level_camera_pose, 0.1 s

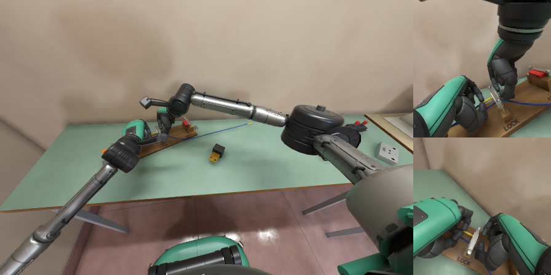R -168 419 390, -22 95 -23, -52 9 85, 5, tips 18 33 106, 18 62 108, 6 44 74, -10 40 66, -21 39 60. L -213 415 368, 6 87 48, 38 43 -82, 0, tips 17 -37 106, 19 -52 108, 7 -44 63, -10 -43 56, -22 -42 51. Base. Head -11 40. Camera 460, 2 76 65, 100 -3 0
R458605348478595477448509585005t500500500i500500500m500500500r500500500l500500500 L447604342506587548538543418000t500500500i500500500m500500500r500500500l500500500 B500500500 E500500

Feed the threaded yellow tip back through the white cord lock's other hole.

Lt500495498i501506497 E501500
